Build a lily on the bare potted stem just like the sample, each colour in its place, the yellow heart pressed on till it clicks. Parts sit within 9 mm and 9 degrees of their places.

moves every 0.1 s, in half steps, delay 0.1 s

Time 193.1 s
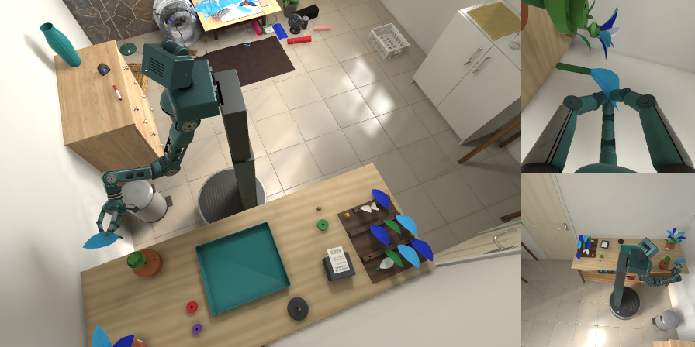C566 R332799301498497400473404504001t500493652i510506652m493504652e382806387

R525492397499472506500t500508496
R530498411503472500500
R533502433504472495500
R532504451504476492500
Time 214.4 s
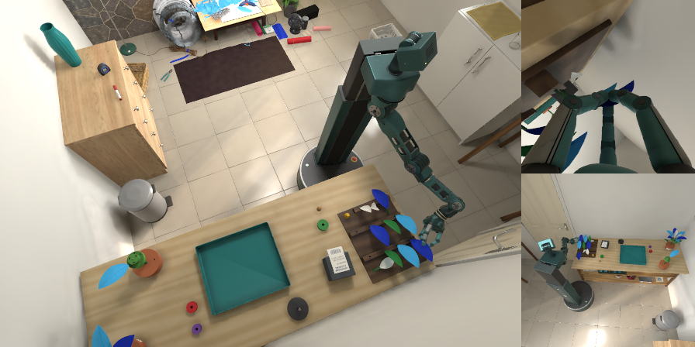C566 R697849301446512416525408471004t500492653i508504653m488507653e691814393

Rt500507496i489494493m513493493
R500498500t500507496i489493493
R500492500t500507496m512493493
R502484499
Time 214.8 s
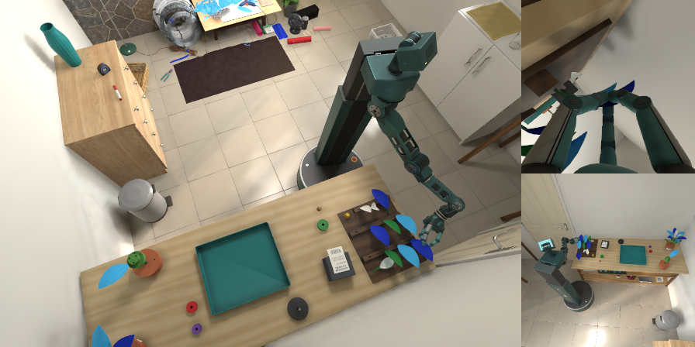C566 R697848301446512417525408471002t500493651i507504652m489506653e690814394

R502474499
R500468497
R499466498
R499468498
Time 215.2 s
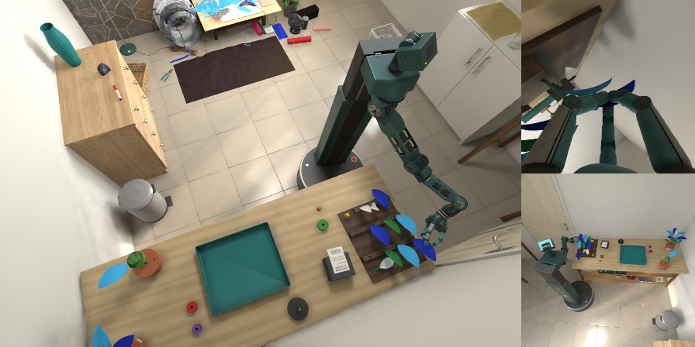C566 R697842301446512416525408471001t500493651i507504652m489506652e690815394

R500480500
hold
hold
hold
R481480490500504500500
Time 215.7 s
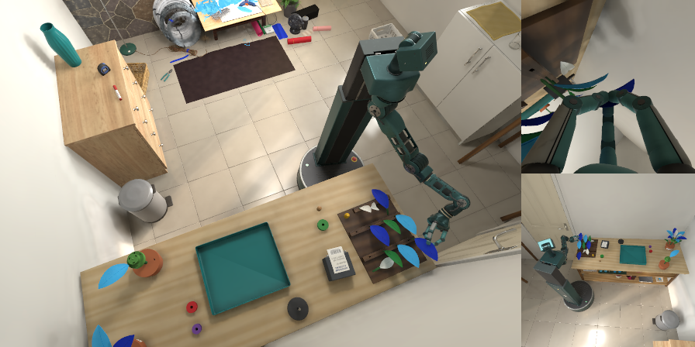C566 R697840301446512416525408471001t500493651i507504652m489506652e690815394

R457458482503508500500
R436438476504512499500
R424432477504516499500
R409430476505518496500
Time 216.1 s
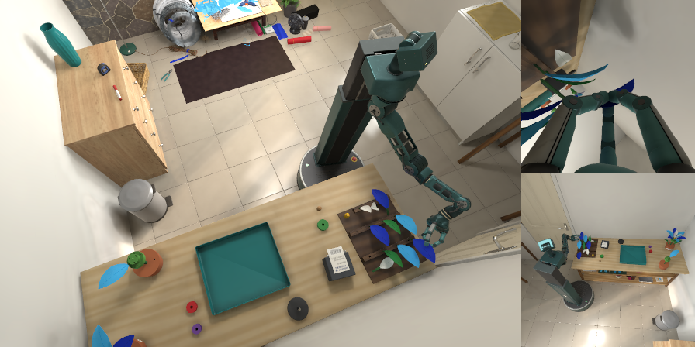C566 R687830297441514420523408467001t500493651i507504652m489506652e686813389

R397434476505518493500
R387444477503516492500
R380456478501516492500
R375466479501516492500
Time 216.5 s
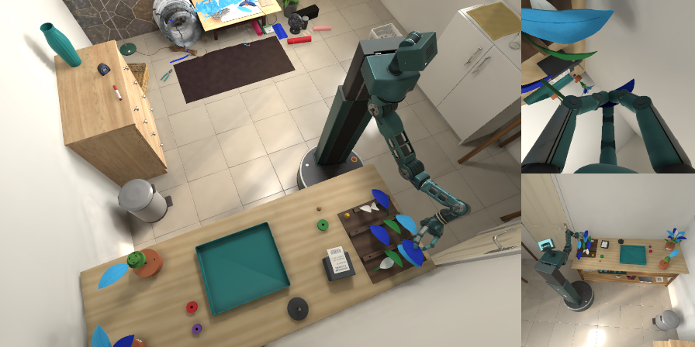C566 R665817292433519429514408462001t500493651i507504652m489506652e676810381

R374472483499516490500
R373476489499514490500
R373478492498514491500
R375478497496512493500
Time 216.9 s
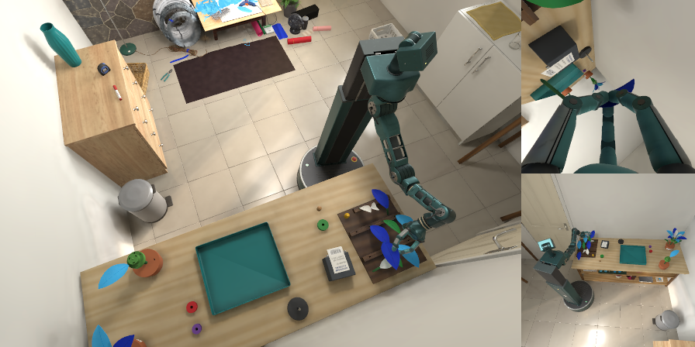C566 R637811289427524436503408461001t500493651i507504652m489506652e661809375

R375480503495512491500
R375482509495512491500
R373480513493512492500
R374480520495512494500
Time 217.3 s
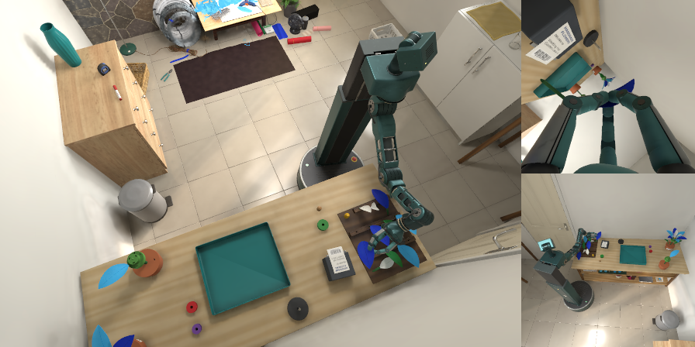C566 R610807290423527442494407465001t500493651i507504652m489506652e646809373

R374480526493510495500
R376480531490508495500
R377482539490508495500
R379482544489508494500
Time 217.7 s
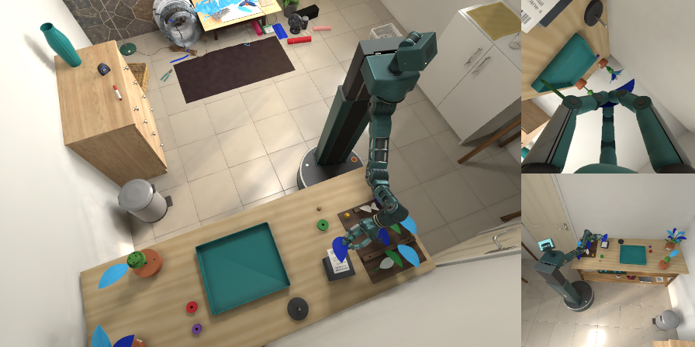C566 R583803296420527446487405471001t500493651i507504652m489506652e631810375

R382482547488508495500
R389482552486506496500
R397484558485502498500
R411486559484500500500
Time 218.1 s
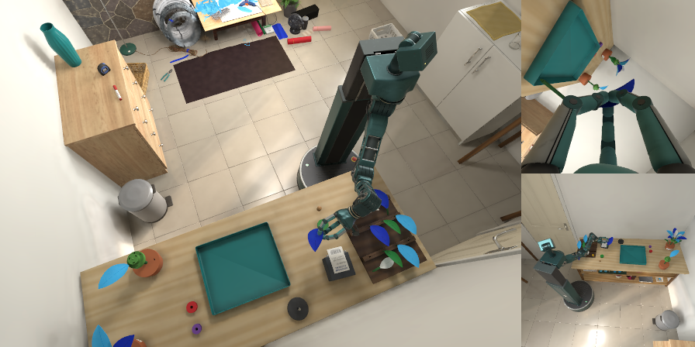C566 R558799306419525447482403481001t500493651i507504652m489506652e616813380

R424488556484500500500
R439488551484500500500
R450488546487498501500
R462492539491498502500
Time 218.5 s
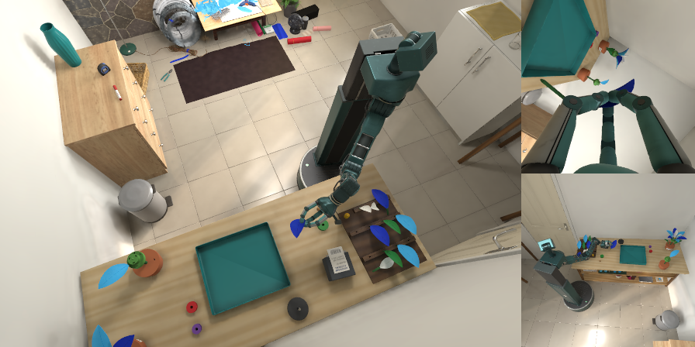C566 R542796318419519444483402492001t500493651i507504652m489506652e606818388

R473492529493500504500
R485496516
hold
hold
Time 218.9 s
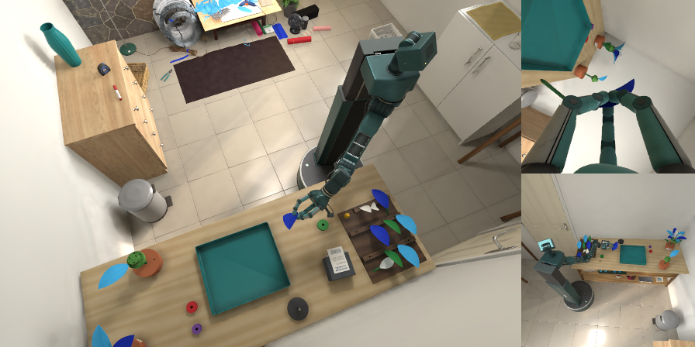C566 R537795324419515443484401496001t500493651i507504652m489506652e603820391

R502500499
hold
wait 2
R502498499
hold
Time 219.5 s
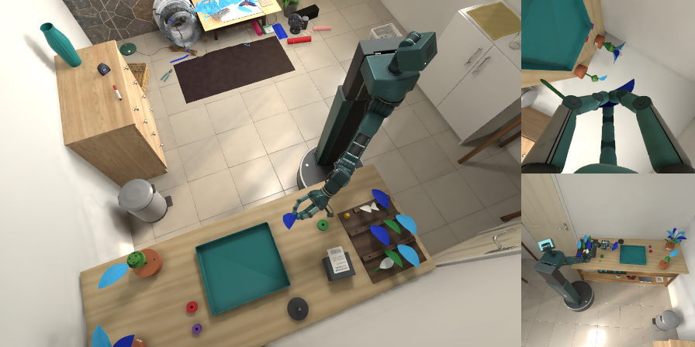C566 R537795323419515443484401496001t500493651i507504652m489506652e604820390

hold
hold
B498500498
B492500489
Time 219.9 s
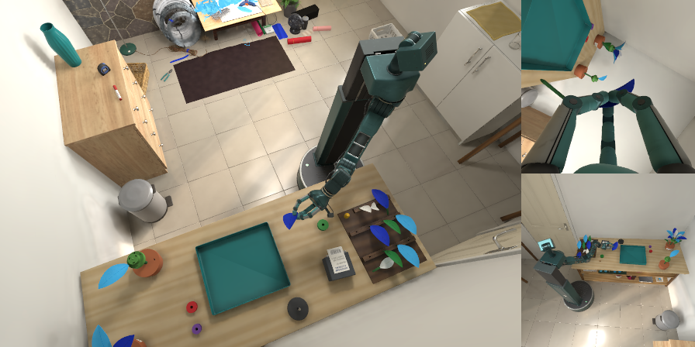C566 R537795323419515443484401496001t500493651i507504652m489506652e604820391

B483500476
R498498507499500499500 B474501462
R495496510 B466502450
B460502441
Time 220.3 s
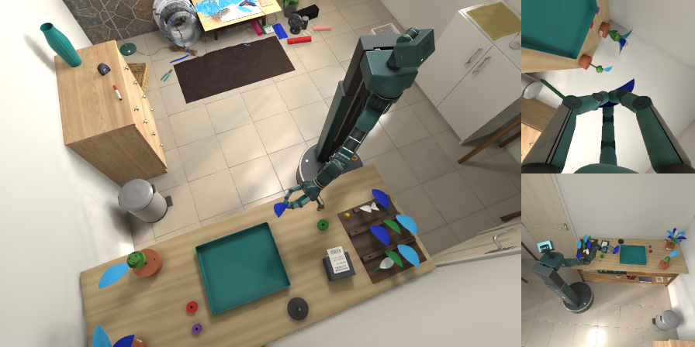C566 R521795345414516452483401498001t500493651i507504652m489506652e595819405

R499498504 B455503435
R502500501 B450503428
B448504424
B447504423
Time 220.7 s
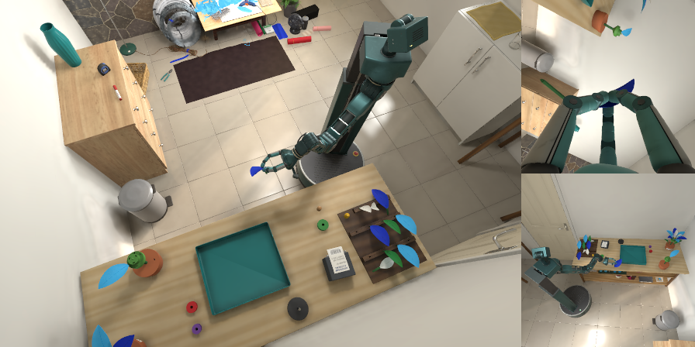C566 R497795394406516471483401501001t500493651i507504652m489506652e581820437

R501498503 B447504424
B449504429
B453503433
B458503441
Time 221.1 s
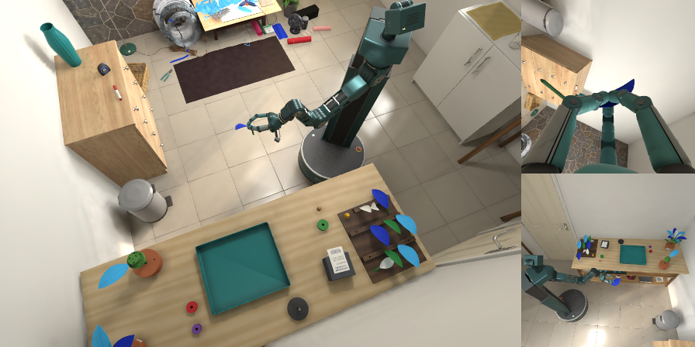C566 R484795450402516493484401505001t500493651i507504652m489506652e575820473

B465502450
R501500496 B472502461
B480501473
R500502492 B489501485
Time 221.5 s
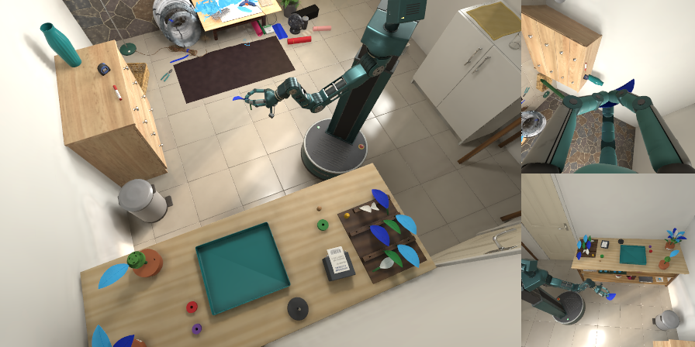C566 R482795482401516505485401507001t500493651i507504652m489506652e575820493

R500502490 B498501494
R499502492 B506501493
B514501485
B522500475
